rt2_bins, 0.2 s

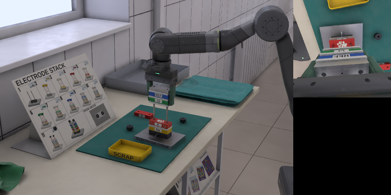R 623 -82 167, 0 0 -100, 91 -41 0, 80. Camera 446 1399 739, 14 -92 -35, -99 -15 0

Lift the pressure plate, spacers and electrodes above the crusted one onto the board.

0 124 120 142 128 128 128 81
